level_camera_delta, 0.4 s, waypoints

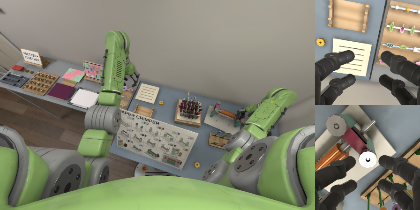R 507 726 280, -7 100 -3, 40 0 -92, 29, tips 18 -23 147, 18 23 147, -18 23 147, -18 -23 146. L -159 589 461, 0 100 0, -99 0 15, 34, tips 19 25 147, 18 -25 147, -18 -24 146, -18 25 147. Base. Head 0 62. Camera 855, 0 88 47, 100 0 0

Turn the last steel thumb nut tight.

R499501499505500486485t500509500i500491500m500491500r500510500 L500500500500500500499t500500500i500500500m500500500r500499500 B500500500
